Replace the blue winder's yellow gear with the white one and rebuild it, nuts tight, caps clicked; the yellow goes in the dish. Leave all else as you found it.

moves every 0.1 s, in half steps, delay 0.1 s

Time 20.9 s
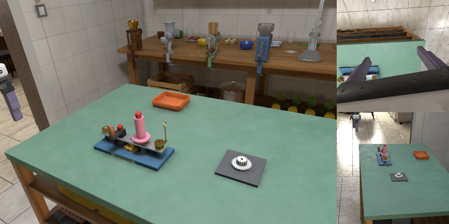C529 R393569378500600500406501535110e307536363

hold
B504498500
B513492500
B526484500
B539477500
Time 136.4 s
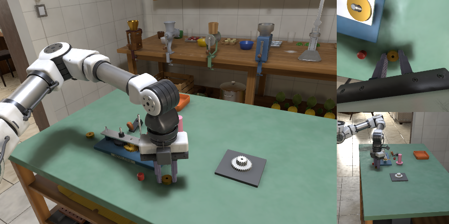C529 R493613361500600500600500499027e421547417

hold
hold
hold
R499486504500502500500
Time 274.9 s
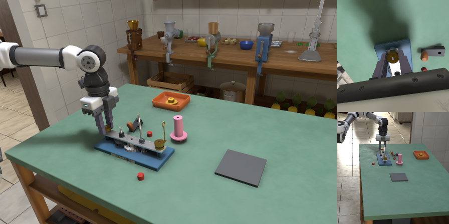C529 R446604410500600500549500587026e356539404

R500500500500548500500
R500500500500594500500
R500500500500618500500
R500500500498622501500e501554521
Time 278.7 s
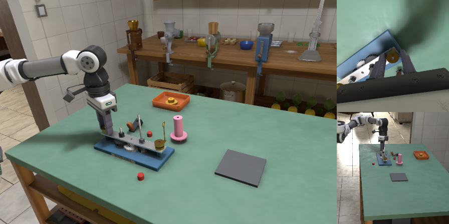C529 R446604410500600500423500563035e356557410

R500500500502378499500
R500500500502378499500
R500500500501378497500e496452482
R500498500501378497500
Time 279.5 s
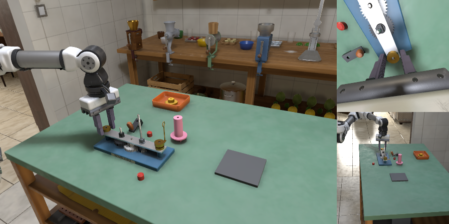C529 R446604410500600500454500411035e355543406

R500500500501378497500e497502499
R500500500499378498500e497500499
R500500500500378500500e498502501
R500500500500378500500e502498499
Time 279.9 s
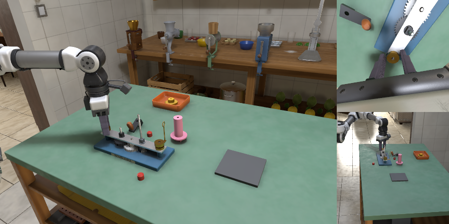C529 R446604410500600500540500409035e355543406

R500500500502378499500e500500500
R500500500502378499500e500498500
R500500500500378500500e501502502
R500500500500378500500e500500500
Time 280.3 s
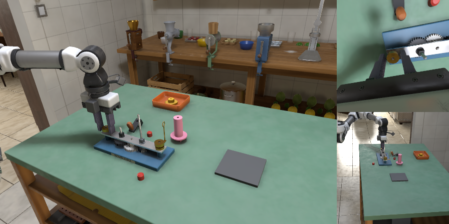C529 R446604410500600500597500474035e355543406

R500500500500378500500e500500500
R500500500502378499500e502498499
R500500500502378499500e500500500
R500500500500378500500e500498500
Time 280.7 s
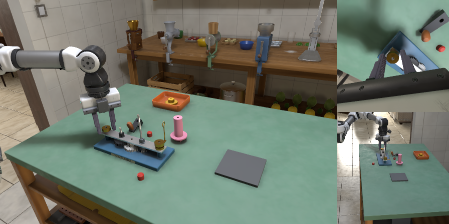C529 R446604410500600500581500559035e355543406

R500500500500406500500
R500500500500452500500
hold
hold
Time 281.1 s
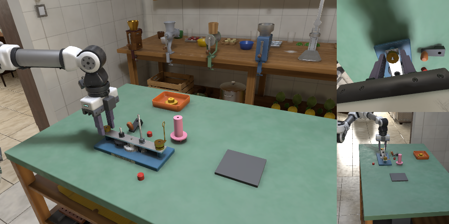C529 R446604410500600500549500587035e355541405

hold
R500500500500500500465
hold
hold
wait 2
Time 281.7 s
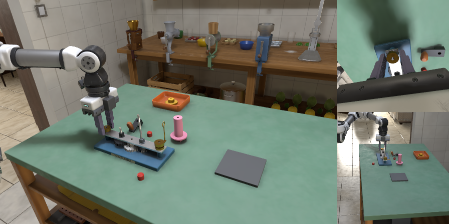C529 R446604410500600500549500587027e355541405

hold
R501500502500528500500
R501500502500574500500e498536513
R501500502500608500500
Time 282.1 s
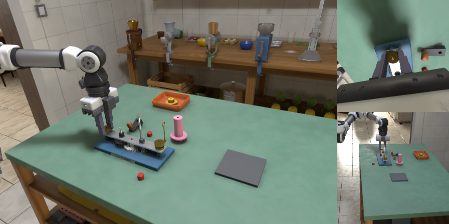C529 R446604410500600500561500579026e355544406

R500500500500620500500
R500500500500622500500
R500500500500622500500e505548515
R500500500498622501500
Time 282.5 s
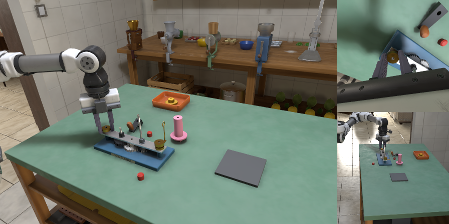C529 R446604410500600500600500505026e355554409

R500500500498622501500
R500500500500622500500e503512503
R500500500500622500500e500502500
R500500500500622500500e498506501
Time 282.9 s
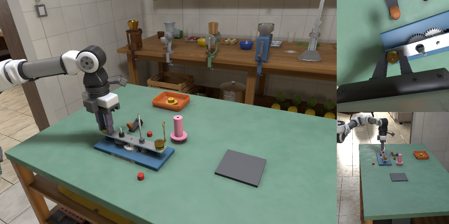C529 R446604410500600500567500426026e356558411

R500500500500624500500e502498499
R500500500500624500500
R500500500501622502500e499490498
R500500500501622502500e502492499
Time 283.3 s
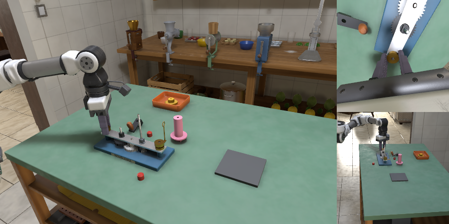C529 R446604410501600500484500401026e356559411

R500500500498622501500e500498500
R500500500498622501500e500498500
R500500500498622501500
R501500502501622502500e503498501
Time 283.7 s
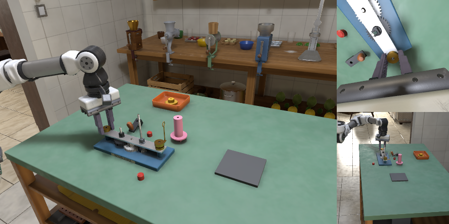C529 R446604410501600500413500450026e356559411

R501500502501622502500e504494501
R501500502501622502500e503498501
R501500502501622502500e502492499
R501500502501622502500
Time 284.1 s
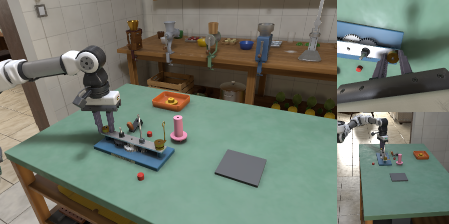C529 R446604410500600500407500536026e356559411

R501500502501622502500
R501500502500596500500
R501500502500548500500
hold
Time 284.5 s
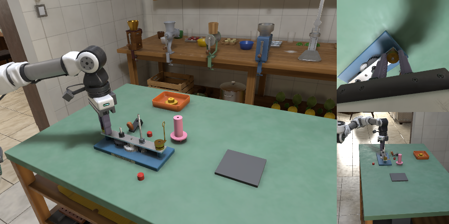C529 R446604410500600500457500590026e357563412

hold
R501500502500500500510
R500500500500500500509
hold
hold
